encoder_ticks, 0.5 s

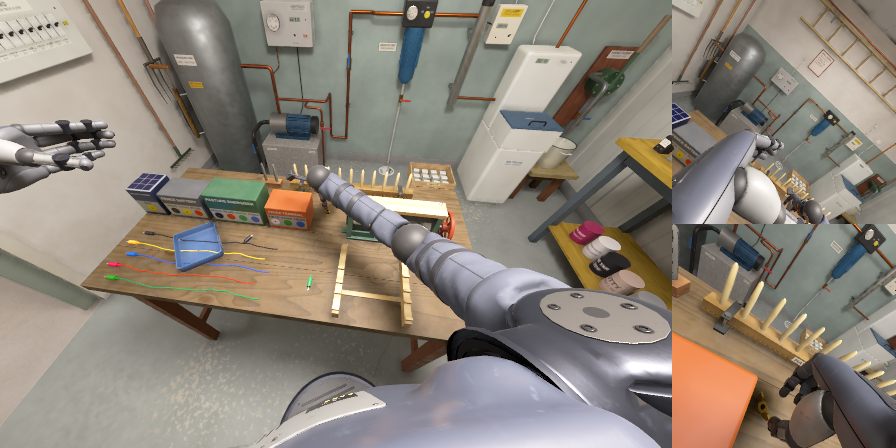R joints 49 13 -41 59 4 -78 65, 701 -215 68, 0 0 -100, 80 -60 0, 15, tips 15 25 125, 15 67 126, 7 44 75, -10 41 66, -22 39 59. L joints 37 48 -3 111 91 -60 66, 542 205 483, 6 -98 -20, -100 -7 3, 96, tips 15 12 123, 21 -106 124, 4 -106 125, -13 -107 122, -28 -104 102. Torso joints 799. Base. Camera 122 -27 666, 60 -23 -77, -36 -93 0
2600,2199,1584,2724,2096,1166,2791,15,15,25,125,15,67,126,7,44,75,-10,41,66,-22,39,59,2463,2596,2017,3314,3084,1363,2804,96,15,12,123,21,-106,124,4,-106,125,-13,-107,122,-28,-104,102,799,0,0,2048

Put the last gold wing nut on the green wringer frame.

2625,2152,1588,2621,2056,1170,2867,15,15,26,124,15,67,125,7,43,75,-10,41,66,-21,39,59,2463,2596,2017,3314,3084,1363,2804,96,15,12,123,21,-106,124,4,-106,125,-13,-107,122,-28,-104,102,799,0,0,2048
